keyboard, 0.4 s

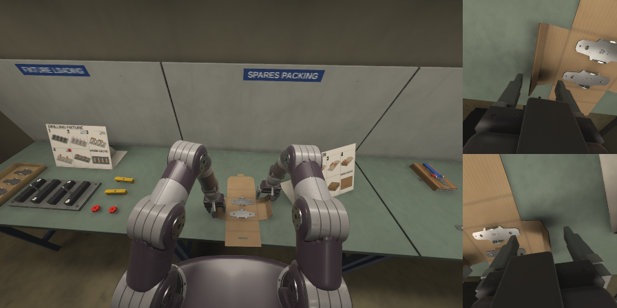R 196 780 456, -8 100 0, 100 8 -2, 94. L -77 783 381, 7 100 0, 100 -7 -2, 68. Base. Camera 1703, 0 70 72, 100 0 0

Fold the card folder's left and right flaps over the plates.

R> a12 f31 w3 L> d1 f30 s2
